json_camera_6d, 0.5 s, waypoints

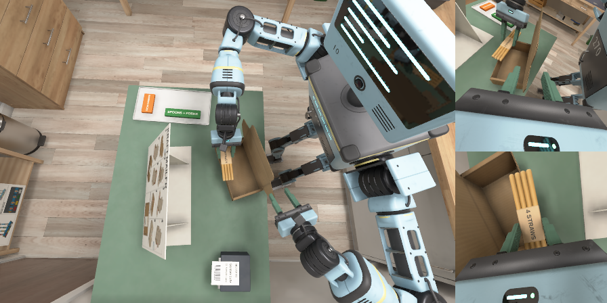R -8 12 847, -2 66 75, -99 8 -9, 44. L 171 143 676, -29 -61 73, 94 -31 12, 44. Base. Camera 1770, 5 -28 -96
{"right": {"position": [-0.008, 0.012, 0.847], "rotation": [0.120, 0.750, -0.651, -0.993, 0.079, -0.091], "gripper": 0.044}, "left": {"position": [0.171, 0.143, 0.676], "rotation": [-0.155, -0.727, -0.668, 0.943, -0.311, 0.120], "gripper": 0.044}, "base": [0.000, 0.000, 0.000]}

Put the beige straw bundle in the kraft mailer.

{"right": {"position": [0.026, 0.060, 0.837], "rotation": [0.314, 0.709, -0.631, -0.946, 0.289, -0.147], "gripper": 0.042}, "left": {"position": [0.171, 0.143, 0.676], "rotation": [-0.154, -0.727, -0.669, 0.943, -0.311, 0.120], "gripper": 0.044}, "base": [0.000, 0.000, 0.000]}
